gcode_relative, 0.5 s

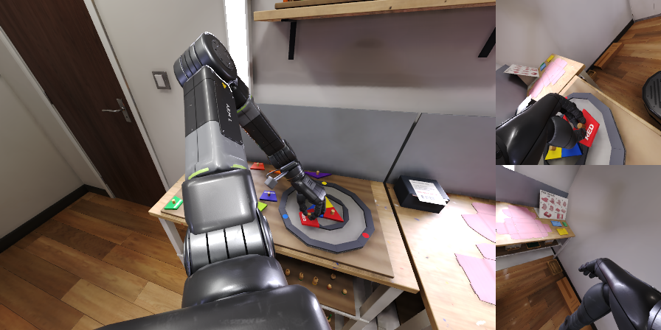R 313 -386 552, 0 0 -100, 100 0 0, 96, tips 15 -12 123, 21 106 124, 4 106 125, -13 107 122, -28 104 102. L 278 441 87, 6 -2 -100, -70 71 -6, 5, tips 15 -37 125, 24 -57 125, 6 -57 126, -10 -40 63, -21 -39 57. Base. Head 79 36. Camera 32 87 582, 12 80 -59, 98 -19 -5

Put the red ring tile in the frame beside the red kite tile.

T2 G91 G1 X94.4 Y-29.5 Z0.2 A-0.5 B-1.9 C-30.3 S0.0
